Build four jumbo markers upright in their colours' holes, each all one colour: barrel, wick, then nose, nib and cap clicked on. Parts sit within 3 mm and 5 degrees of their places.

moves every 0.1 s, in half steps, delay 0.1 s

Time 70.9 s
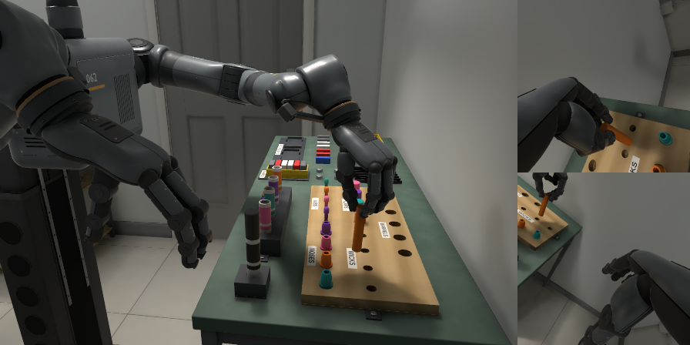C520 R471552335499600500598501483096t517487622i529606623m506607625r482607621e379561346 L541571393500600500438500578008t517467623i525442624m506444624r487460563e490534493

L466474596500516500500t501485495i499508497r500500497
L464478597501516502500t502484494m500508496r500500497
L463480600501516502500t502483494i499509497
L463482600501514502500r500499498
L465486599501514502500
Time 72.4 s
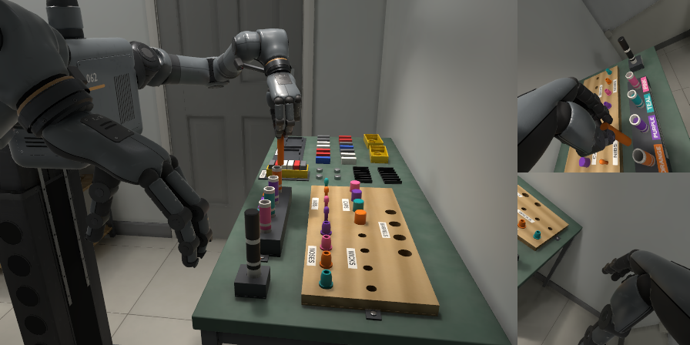C520 R471552335499600500598501483096t517487622i529606623m506607625r482607621e379561346 L513560473501600499475501597006t517466623i524442624m506444624r487458557e466535571

L493508523t501487496i499508497m500507497r500499499
L500502507t500489497i499507498m500506498
L501500502501500502500t500490497i500506498
hold
L500500500t501489497
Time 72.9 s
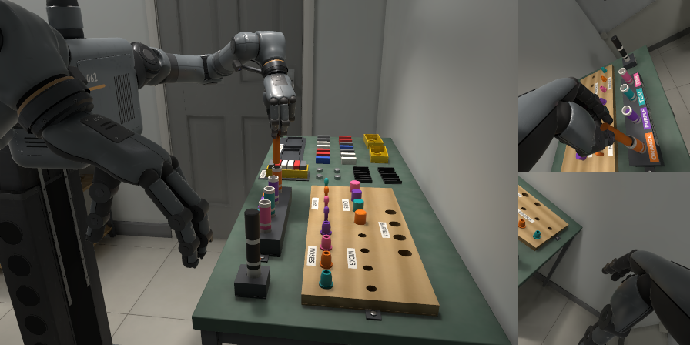C520 R471552335499600500598501483096t517487622i529606623m506607625r482607621e379561346 L511561478500600499477501597007t517467623i524442624m506444624r486457556e460533575

L500504500497500499500
L503510501494500501500
L501518502
L500528500
L500540500
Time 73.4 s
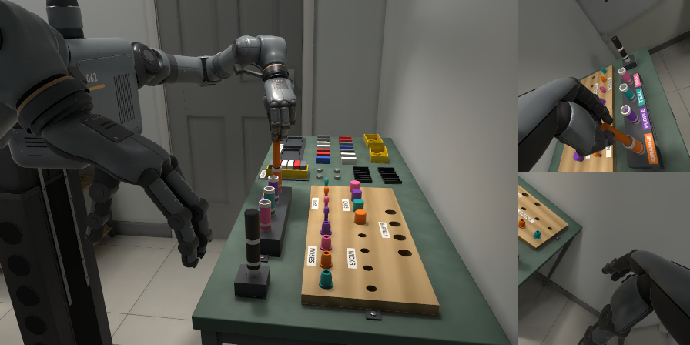C520 R471552335499600500598501483096t517487622i529606623m506607625r482607621e379560346 L511564478500600496477504597007t517467623i524442624m506444624r486457556e459534576

L500552500
L500556500499500498500
L500554500
L500542500
L498530501
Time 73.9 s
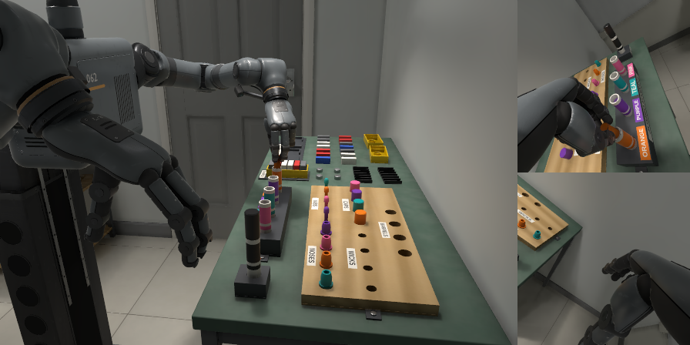C520 R471552335499600500598501483096t517487622i529606623m506607625r482607621e379560346 L511578477500600496477504597007t517467623i524442624m506444624r486457556e456539576

L498516501
hold
L500500500
hold
Lt500491498i500504499m500504498
Lt500497499i500501499m500501499
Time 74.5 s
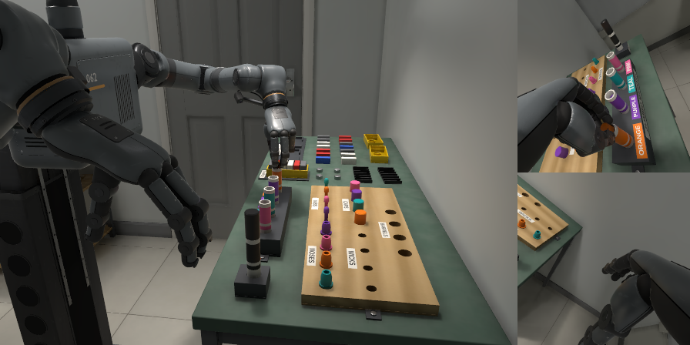C520 R471552335499600500598501483096t517487622i529606623m506607625r482607621e379561346 L511581477500600496477504597007t517467623i524443624m506445624r486457556e456541576

L500498500t500501500i500499500m500499500
L500494500t500501500i500499500m500499500
L500488500t500502500i500498500m500498500
L500476500t500502500i500498500m500498500
L501466495t500505500i501494500m500493500r500501502
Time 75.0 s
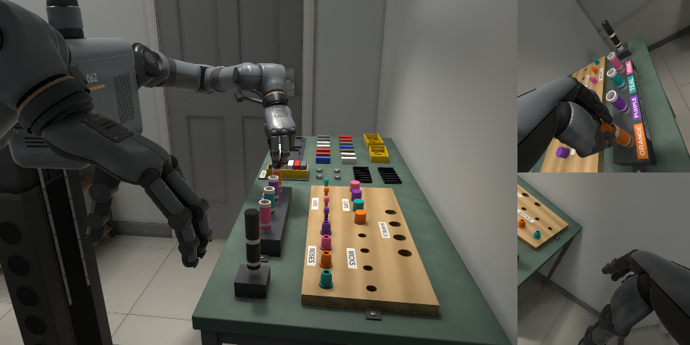C520 R471552335499600500598501483096t517487622i529606623m506607625r482607621e379561346 L511580477500600496477504597011t516469624i525441624m506443624r486457556e456540576

L510470469500496500500t500510500i501489500m500487500r500501505
L520482440501494502500t500507500r500501506
L531498417503492501500r500501505
L534510404503490501500r500501505
L532518400500488500500r500501504
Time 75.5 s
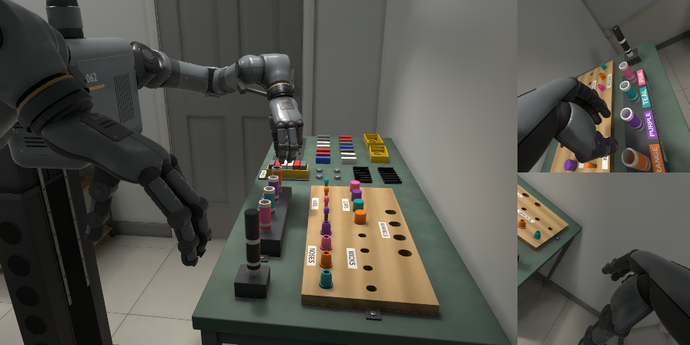C520 R471552335499600500598501483096t517487622i529606623m506607625r482607621e379560346 L515574466500600497473503596032t516478624i526429624m506429624r487459562e467543567

L530522401500488500500r500501503
L530524401502488499500
L532528400502488499500
L533534402499488498500
L532536405499488498500
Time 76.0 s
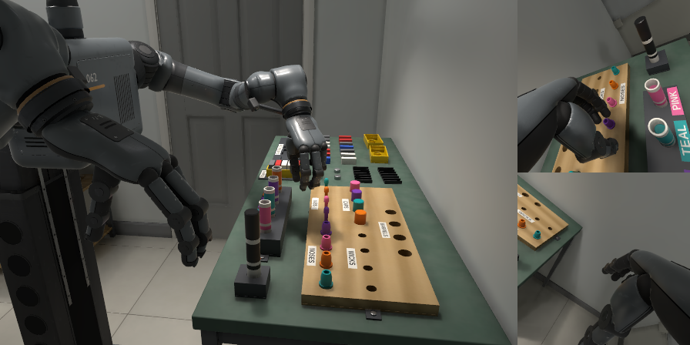C520 R471552335499600500598501483096t517487622i529606623m506607625r482607621e379560346 L524580438499600499463500593033t516478624i526429624m506429624r487460566e482550543

L529542411502490499500
L525546420502490499500
L519544445499492498500
L512538470499494498500
L506524490
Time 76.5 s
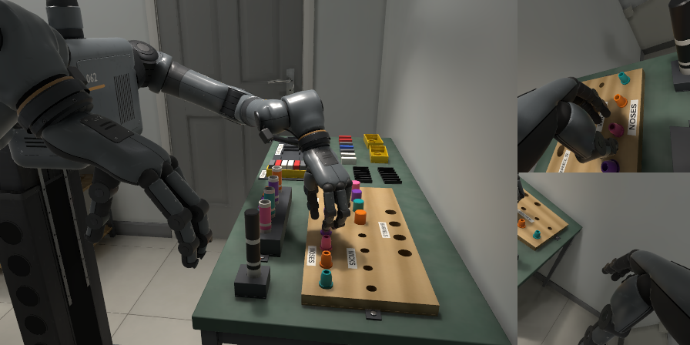C520 R471552335499600500598501482096t517487622i529606623m506607625r482607621e379560346 L531591416499600501455499589033t516478624i526429624m506429624r487460566e487554520

hold
hold
hold
L500516500t500497500i500501500m500502500
L503530501497500499500t500495500i500504500m500505500
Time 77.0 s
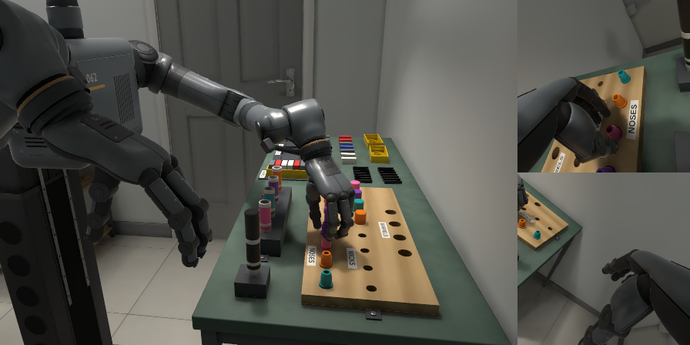C520 R471552335499600500598501483096t517487622i529606623m506607625r482607621e379560346 L532594415499600501453499589033t516478624i526429624m506429624r487460566e486555519

L501528502t500495500
L500520500t500495500i500504500m500505500
L500512500t500496500i500504500m500505500
Lt500496500m500505500
Lt500496500i500504500m500505500
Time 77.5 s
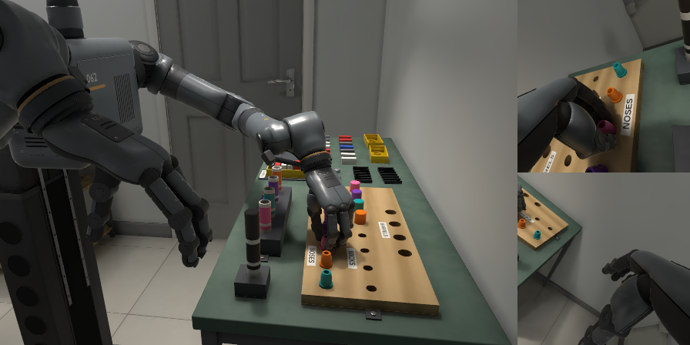C520 R471552335499600500598501483096t517487622i529606623m506607625r482607621e379561346 L532601415500600500453500589020t516471624i525434624m506436624r487460566e485557519

Lt500496500i500504500m500505500
Lt500496500i500504500m500505500
Lt500501500i500502500m500499500
L498492501t501491497i500503499m500504498r500500499
L498480501t502481493i499507497m500508495r500500497
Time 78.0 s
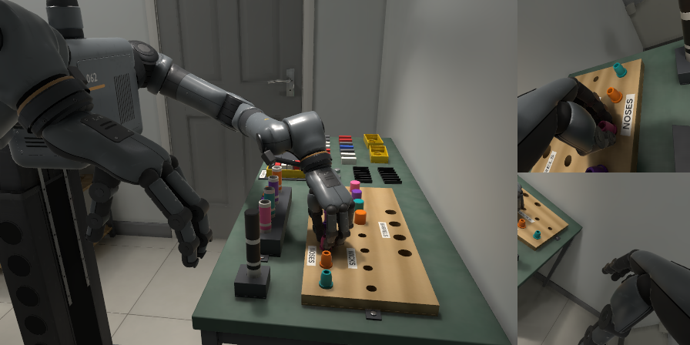C520 R471552335499600500598501483096t517487622i529606623m506607625r482607621e379561346 L532600414500600499453500589013t516469624i525438625m506441625r487460566e485557519

L500470500t503478492i499509497m500510495
L498462501t501484495i499508498m500508497r500500497
L487448505i499508497r500500497e510478513
L472436512r500500497e509476523
L455432517m500508496r500500497
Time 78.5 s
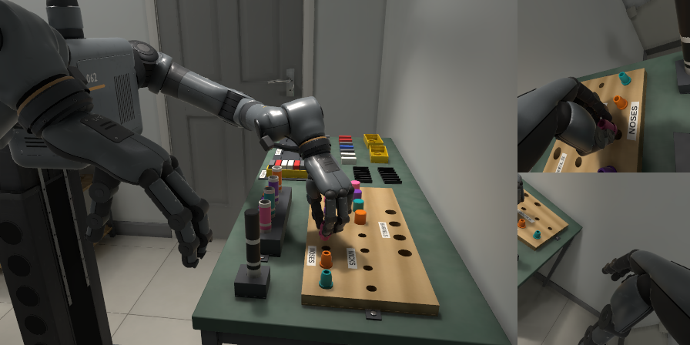C520 R471552335499600500598501483096t517487622i529606623m506607625r482607621e379560346 L531591415500600499453500589009t517465623i525438624m506442624r487460562e486554520

L440436524t501484494i499509497r500500497
L430444527498500501500t501481493i499510497m500510495
L424454528t502479492i499511497r500499498
L422466529500500500500t502478491i499512496m500511495
L428480528r500499499
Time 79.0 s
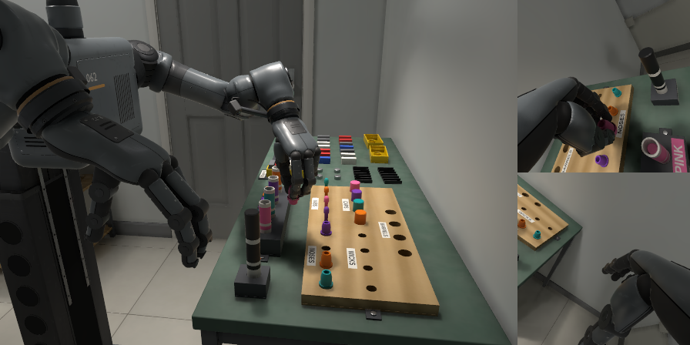C520 R471552335499600500598501483096t517487622i529606623m506607625r482607621e378560346 L512574422500600498453502588008t517465623i525439624m506442624r487459558e485552532

L448502519500500500500r500499499
L469518511
L487516505t501481493i499511496m500510495r500498499
L497506502t500486495i499508497m500508496
hold
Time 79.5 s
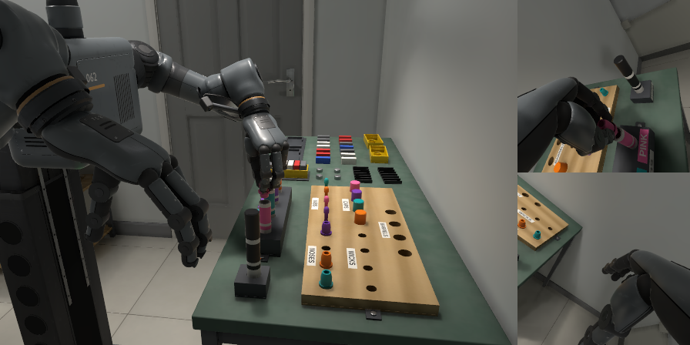C520 R471552335499600500598501483096t517487622i529606623m506607625r482607621e379560346 L503575426501600498453502588008t517465623i525439624m506442624r486458556e483554535

hold
L500504500497500499500
L502510499496500500500
L500518500496500500500
L501524502
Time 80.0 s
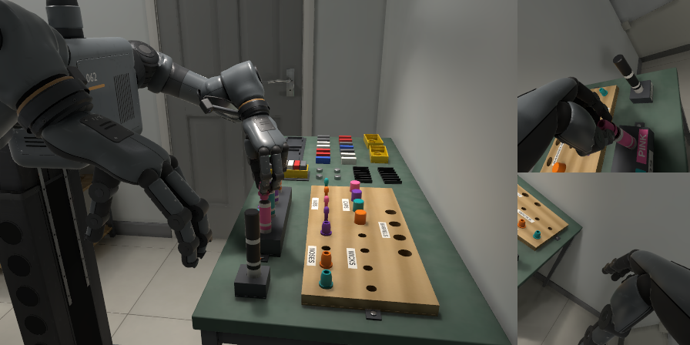C520 R471552335499600500598501483096t517487622i529606623m506607625r482607621e378560346 L503576426501600496453504588009t517465623i525439624m506442624r486457556e482555536

L501528502
L500530500
L498530501t501484494i499509497
L499536503t501482493i499510497m500509496
L501536502t503478492m500510496
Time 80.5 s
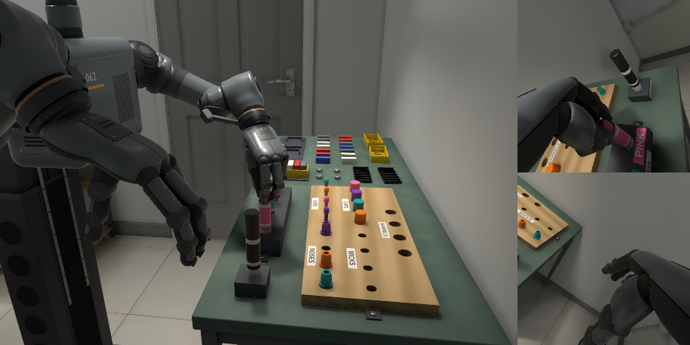C520 R471552335500600500598500483096t517487622i529606623m506607625r482607621e378560346 L502580426502600494453506588008t517465623i525439624m506442623r486457556e480558537

Lt503477491i499510496
L501524502
L499510503i499510497m500510497
L501500502
L501494502
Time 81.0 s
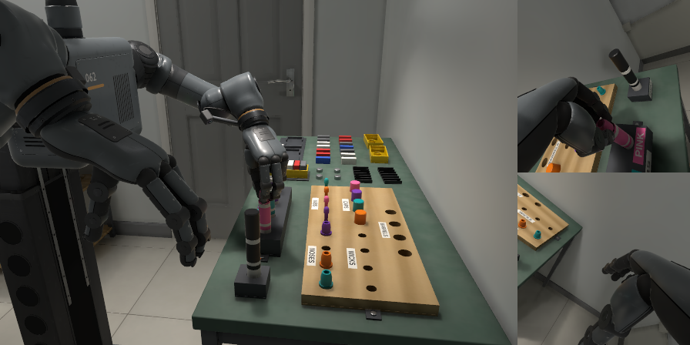C520 R471552335499600500598500483096t517487622i529606623m506607625r482607621e378560346 L502580426502600494453506588008t517465622i525439624m506442623r486457556e480558537

L499494503
Lt502481493i499510497
Lt502485495i499508497m500508497
hold
Lt501488496i500506498m500506497
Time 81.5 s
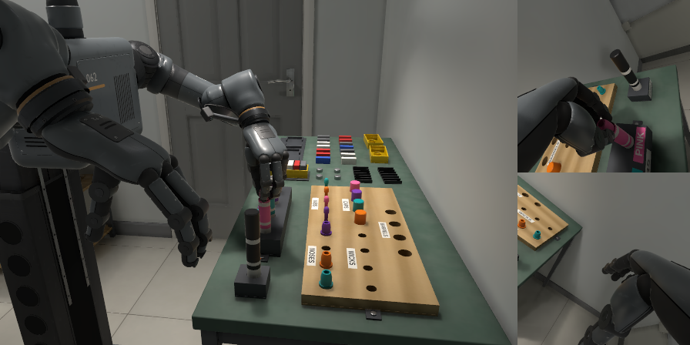C520 R471552335499600500598501483096t517487622i529606623m506607625r482607621e379560346 L502579426501600495453505588008t517465623i525439624m506442624r486457556e481558537

L500502500t500495499i500502500m500502500
Lt499500500i500499500m500499500
Lt500501500i500499500m500498500
L500496500i500498500m500498500
L500480500t500501499i500498500m500497500
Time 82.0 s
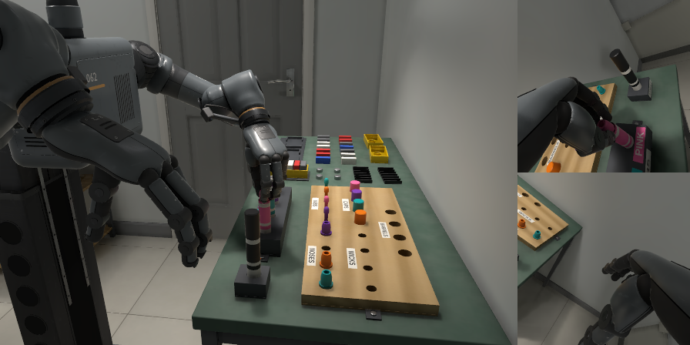C520 R471552335499600500598501483096t517487622i529606623m506607625r482607621e378560346 L503580426501600495453505588012t517467623i525437624m506441624r486457556e481558537

L501462497t500505500i501494500m500493500r500501502
L506450490500502500500t500510500i501491500m500489500r500502506
L513446479503504501500i501494500r500503506
L528462453503504501500r500502506
L543486431503504501500r500501505
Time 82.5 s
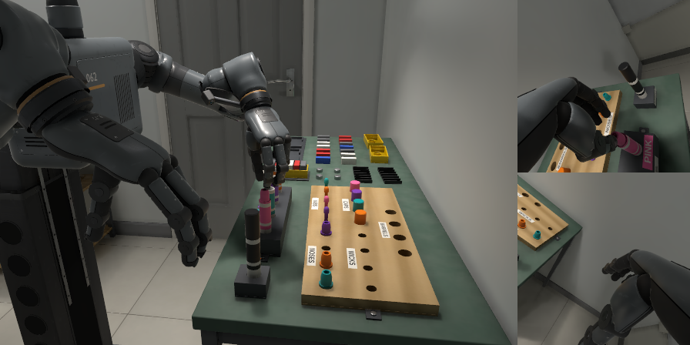C520 R471552335499600500598501483096t517487622i529606623m506607625r482607621e378560346 L504570424501600496454504589030t517476623i526429625m506430624r487459561e485553533

L547512422500506500500
L545528423500506500500r500500502
L544540428502506499500
L543548431502506499500
L541556432500506500500
